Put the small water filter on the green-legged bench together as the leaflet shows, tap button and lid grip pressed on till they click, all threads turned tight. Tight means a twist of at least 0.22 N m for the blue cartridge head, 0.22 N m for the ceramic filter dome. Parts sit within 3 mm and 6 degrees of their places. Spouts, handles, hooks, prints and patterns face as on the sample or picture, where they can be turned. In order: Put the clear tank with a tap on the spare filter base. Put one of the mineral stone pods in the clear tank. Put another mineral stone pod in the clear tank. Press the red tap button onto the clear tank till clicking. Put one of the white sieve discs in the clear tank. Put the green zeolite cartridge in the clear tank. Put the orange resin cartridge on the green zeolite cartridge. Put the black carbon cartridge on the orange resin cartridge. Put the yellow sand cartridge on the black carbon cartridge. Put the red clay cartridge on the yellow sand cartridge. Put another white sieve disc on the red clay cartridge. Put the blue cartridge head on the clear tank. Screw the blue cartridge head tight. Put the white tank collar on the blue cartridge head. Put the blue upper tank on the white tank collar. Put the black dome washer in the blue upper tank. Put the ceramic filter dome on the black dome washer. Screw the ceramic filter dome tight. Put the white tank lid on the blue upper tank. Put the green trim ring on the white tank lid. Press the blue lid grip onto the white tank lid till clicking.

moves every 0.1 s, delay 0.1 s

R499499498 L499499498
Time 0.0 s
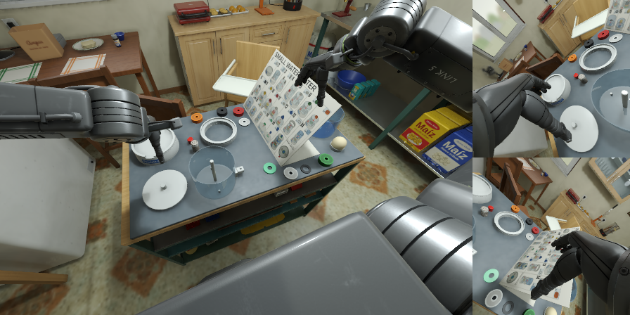C553 R553566353500600500463500593080t513490603i518589604m503590605r489590602l476588586e620545289 L454585324500600500537500407081t513510603i518411604m503410605r489410602l476412586e403513262 E478554

R497499498500500501500
R490501495497501505500
R478503490492502513500 L500500499
R462504482486504522500
R447502474478507531500
R435498466468512540500
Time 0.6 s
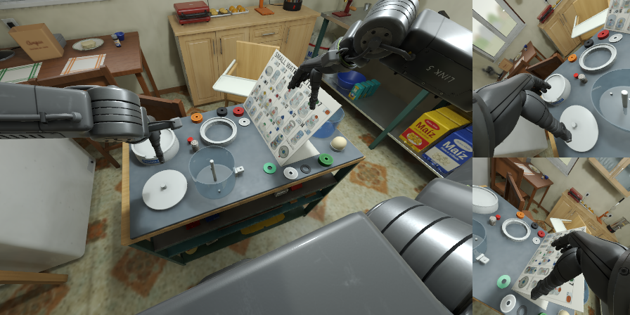C553 R546568351487599492465503594080t513490603i518589604m503590605r489590602l476588586e619544289 L454585324500600500537500407081t513510603i518411604m503410605r489410602l476412586e403513262 E478554

R428491461456518546500
R425482460443525550500
R427472466430531551500
R433467478418537549500
R444468495407542545500e486489518
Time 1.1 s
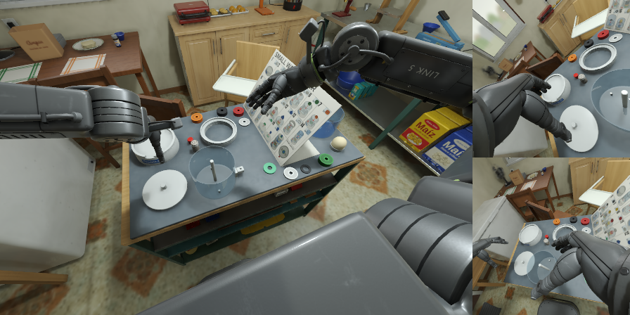C553 R513561334424546453477548585080t513490603i518589604m503590605r489590602l476588586e616539294 L454585324500600500537500407081t513510603i518411604m503410605r489410602l476412586e403513262 E478554

R456479514398546540500e485492519
R469498530394549533500
R480521538392550528500
R491544537395550522500
R501562529401550517500
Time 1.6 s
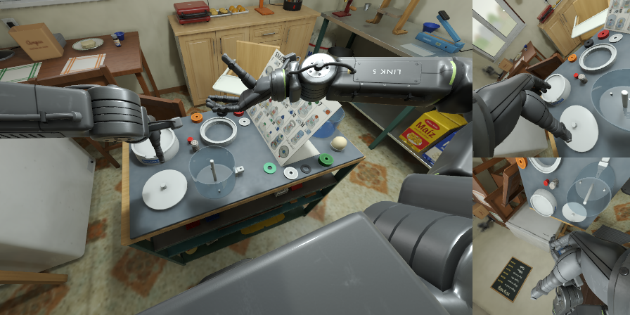C553 R494552343412462528456588482080t513490603i518589604m503590605r489590602l476588586e610536303 L454585324500600500537500407081t513510603i518411604m503410605r489410602l476412586e404513262 E478554

R508573517410549512500
R513576504421546508500
R515570493434541504500
R515558487448534501500
R513543485462526499500
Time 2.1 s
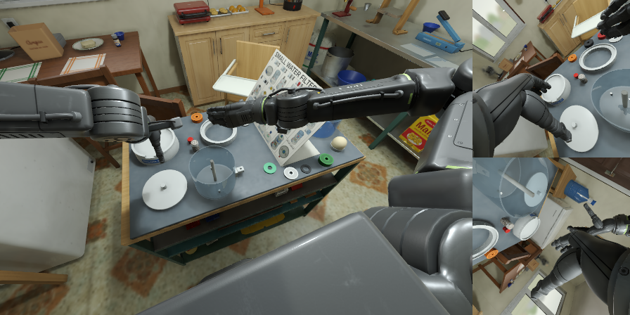C554 R499584352463537585413518455080t513490603i518589604m503590605r489590602l476588586e603538310 L454585324500600500537500407081t513510603i518411604m503410605r489410602l476412586e404513262 E478554

R509527488476517498500
R504513492488508499500
hold
hold
R500499499
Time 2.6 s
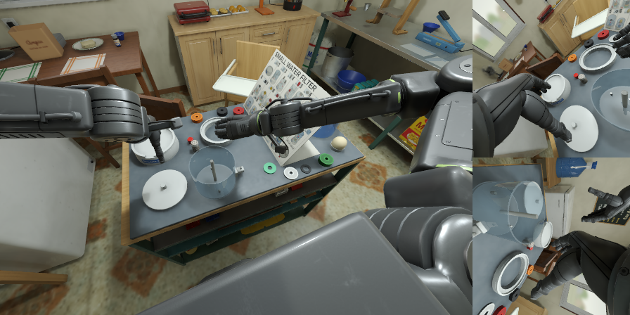C554 R503597348484567573404506474080t513490603i518589604m503590605r489590602l476588586e601539312 L454585324500600500537500407081t513510603i518411604m503410605r489410602l476412586e404513262 E478554

hold
R500500499499500500500t500502501i500498501m500498500r500498500l500499501 L498500498
R500503498494497500500t500507501i500493501m500492500r500492500l500495503 L490503494502502500500
R499507496487493500500t500511501i500488501m500488500r500488500l500491504e496489502 L480507489503504501500
R499508495484492501500t500512500i500488500m500488500r500488500l501491504e493484503 L475509487503504501500
R498508495485492502500t500512500i500489500m500488500r500488500l501492503e488479505 L475509487503504501500
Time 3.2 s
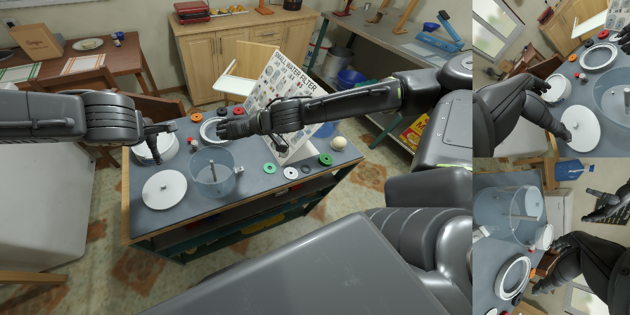C554 R503599347482572567405504470073t513496605i518581606m503582605r490582602l476583588e600538312 L451586322500600501535502406081t513510603i518411604m503410605r489410602l476412586e400514260 E478554

R499506497487494502500t500512500i500489500m500488500r500488500l500491502e484473506 L477509488503504501500
R500506499488495501500t500513500i500488500m500488500r500488500l500492501e486481506 L479508489503504501500
R499506499488495501500t500507500i500498500m500499500r500495500l500493500e494501505 L479508489503504501500
R498507498487494501500t501523495i500490498m500495499r500496500l500494500e502524504 L476509488503504500500
R498512495479490499500t500501500i500497500m500496500 L463514482505507501500e466536455
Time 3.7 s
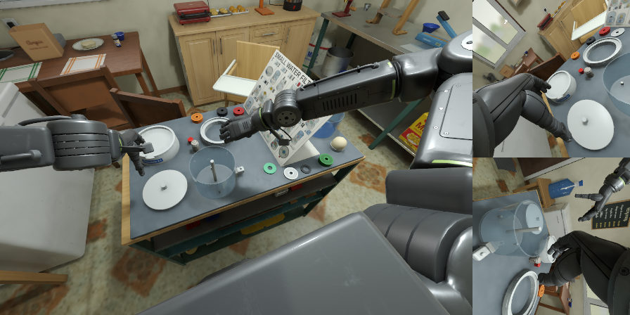C553 R503603346474584547409494460039t513515604i518566606m503567605r490565602l477568592e597533315 L440591317498600507528507404081t513510603i518411604m503410605r489410602l476412586e390519248 E478554

R499517494471486496500t501510498i500491499m500494499r500498500l500497500 L447521474507510501500e457558428
R496519492467483494500t499492502i500502501m500498501 L434526469509511502500e462569410
R494518491467483493500i500502500r500499500l500499500e467530522 L428528466509512502500e477562401
R494514492473486493500m500501500e468525519 L428528465509512502500e493550404
R497512494480490494500t500497500i500501500e473522514 L430528466510512502500
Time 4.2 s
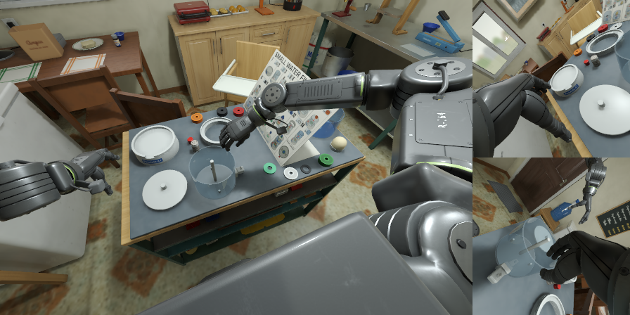C554 R502611343475597507417482448029t513519604i518561605m503562606r490563602l477565592e591545320 L419599308499599517515517402081t513510603i518411604m503410605r489410602l476412586e377540220 E478554

R500507497488494496500 L435525468509511501500
L443522472508510501500
L455517478507508501500
L467512485505505501500
L481506491503503501500
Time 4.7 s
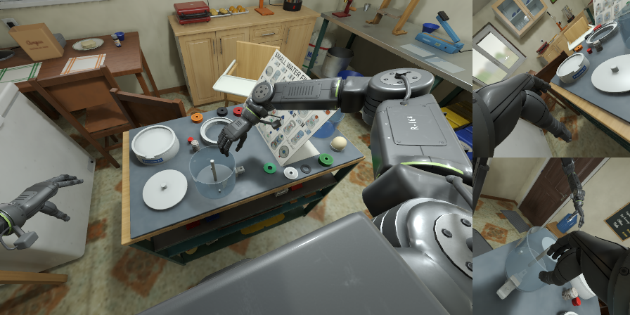C553 R501614341481597486421476444033t513516604i518562605m503563605r490563602l477564592e584551324 L392610296502596529498529404081t513510603i518411604m503410605r489410602l476412586e381551191 E478554

hold
L498499499
hold
hold
hold
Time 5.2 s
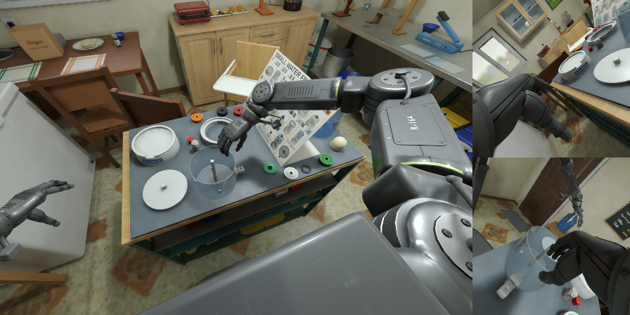C553 R501614341481597486421476444033t513516604i518562605m503563605r490563602l477564592e584551324 L386612294502595531495531405081t513510603i518411604m503410605r489410602l476412586e382552189 E478554

hold
L502499499
R502499498
L502498498
hold
R501500499 L501499499
hold
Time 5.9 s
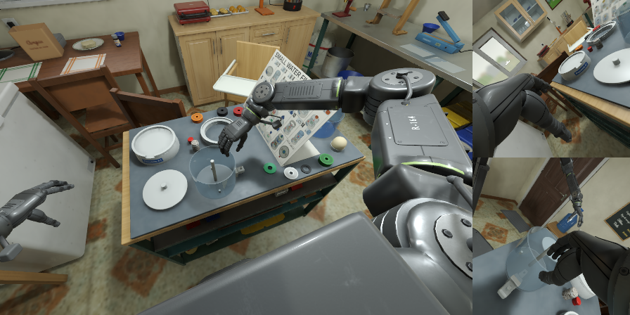C553 R502614341481597486421476444033t513516604i518562605m503563605r490563602l477564592e584551324 L387612294502595531495531405081t513510603i518411604m503410605r489410602l476412586e382552188 E478554

hold
R501510499t500505500i500495500m500496500r500495500l500495500
R501520499
R501527500i500495500m500496500r500495500l500495500
R502529500500500501500t500504500i500495500m500496500r500495500l500495500e495521500
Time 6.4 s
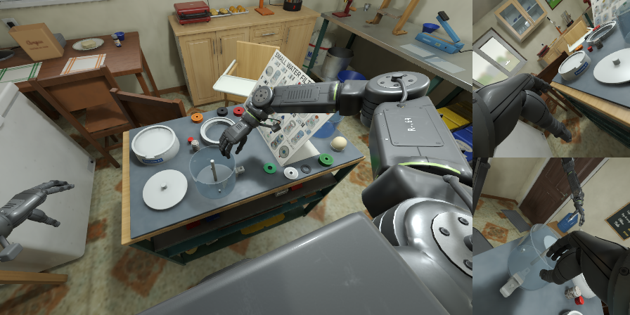C553 R502618341481597486421476444025t513520604i518558605m503559605r490558602l477560592e584553324 L387612294502595531495531405081t513510603i518411604m503410605r489410602l476412586e382552188 E478554

R502528500t500504500i500495500m500496500r500495500l500495500e496521499
R502526499i500495500m500496500r500494500l500495500
R501517499t500504500i500495500m500496500r500494500l500495500
Rt500504500i500495500m500496500r500494500l501500500
Rt500504500i500495500m500496500r500494500l500501500
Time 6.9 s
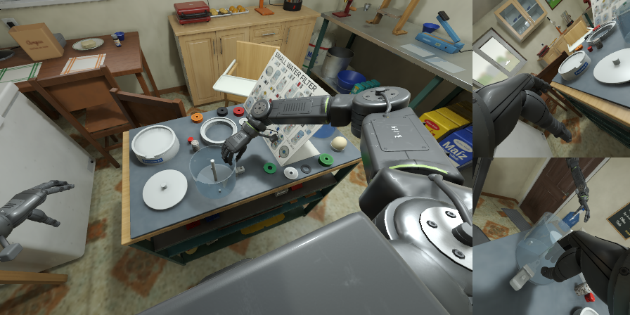C553 R502629341480597486421476444014t513525604i518551605m503553605r490550602l477553592e582560324 L387612294502595531495531405081t513510603i518411604m503410605r489410602l476412586e382552188 E478554

Rt500504500i500495500m500496500r500494500
Rt500504500i500494500m500496500r500495500
Rt500504500i500495500m500496500r500498499
Rt500504500m500495500r500500499
Rt499500500m500495500
